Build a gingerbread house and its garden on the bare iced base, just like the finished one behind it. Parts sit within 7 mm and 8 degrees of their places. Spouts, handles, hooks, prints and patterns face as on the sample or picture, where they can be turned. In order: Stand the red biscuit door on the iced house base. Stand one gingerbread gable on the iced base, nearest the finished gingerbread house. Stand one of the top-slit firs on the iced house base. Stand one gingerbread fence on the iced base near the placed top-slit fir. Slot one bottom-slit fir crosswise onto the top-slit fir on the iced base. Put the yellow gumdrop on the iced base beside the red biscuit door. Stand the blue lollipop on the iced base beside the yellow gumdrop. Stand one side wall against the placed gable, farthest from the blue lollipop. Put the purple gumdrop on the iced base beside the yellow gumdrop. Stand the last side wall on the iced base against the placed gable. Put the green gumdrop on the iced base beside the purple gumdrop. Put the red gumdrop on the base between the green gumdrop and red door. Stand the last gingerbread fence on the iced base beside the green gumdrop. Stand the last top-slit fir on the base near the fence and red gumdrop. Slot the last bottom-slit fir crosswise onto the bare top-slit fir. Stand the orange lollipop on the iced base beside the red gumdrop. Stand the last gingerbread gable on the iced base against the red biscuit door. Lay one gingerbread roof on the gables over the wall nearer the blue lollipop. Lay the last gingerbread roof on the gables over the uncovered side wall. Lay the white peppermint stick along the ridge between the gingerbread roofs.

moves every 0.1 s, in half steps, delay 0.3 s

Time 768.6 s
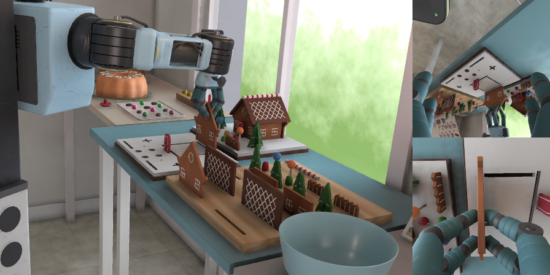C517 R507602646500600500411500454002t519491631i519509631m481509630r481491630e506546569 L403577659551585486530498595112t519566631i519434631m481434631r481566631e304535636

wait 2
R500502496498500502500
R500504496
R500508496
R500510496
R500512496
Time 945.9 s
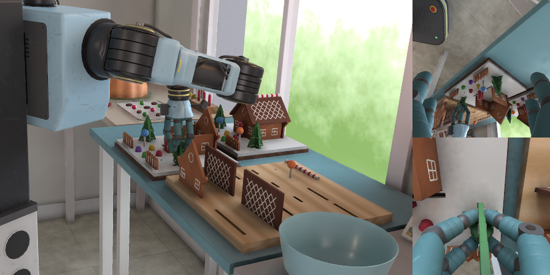C517 R487617602504600495546494412002t519491631i519509631m481509631r481491630e521557537 L401580658542590485534500594112t519566631i519434631m481434631r481566631e322534614

R500512498
R502512498
R502514496
R502514496
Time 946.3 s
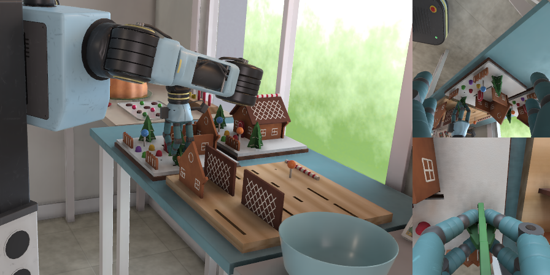C517 R487619602504600495546494412002t519491631i519509631m481509631r481491630e521558537 L401580658542590485534500594112t519566631i519434631m481434631r481566631e322534614

R500514496
R500512498
R500512498
R500512498
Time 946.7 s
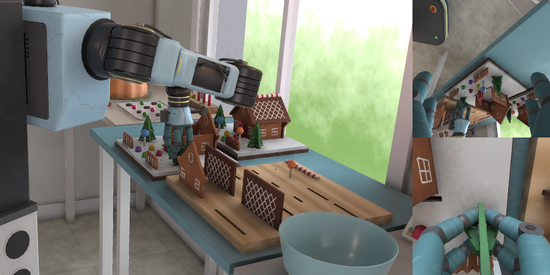C517 R487621602504600495546494412002t519491631i519509631m481509631r481491630e521558537 L401580658542590485534500594112t519566631i519434631m481434631r481566631e322534614

R500512498
R500510498
hold
hold
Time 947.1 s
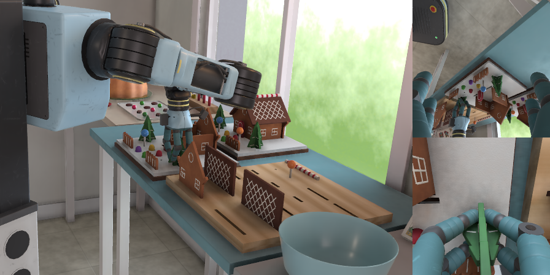C517 R487624602504600495546494412002t519491631i519509631m481509631r481491630e520559537 L401580658542590485534500594112t519566631i519434631m481434631r481566631e322534614

hold
Rt500506498i500490496m500490496r500509496
Rt500502500i500496499m500497499r500503499
Rt500499500i500501500m500501500r500499500
Rt500497500i500503500m500503500r500497500
